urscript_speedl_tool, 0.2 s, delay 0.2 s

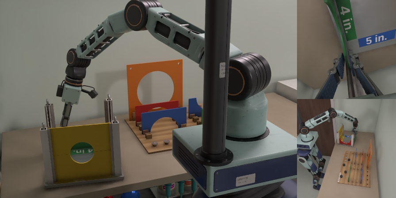R -336 594 1359, -28 96 -5, 18 0 -98, 14. Base. Camera 696, -1 33 94, 100 2 0

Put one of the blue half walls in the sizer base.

speedl(in_tool([-0.008, 0.000, -0.026, 0.00, 0.00, 0.00]), a=5)
rq_move(214)
set_base([0.000, 0.000, 0.00])
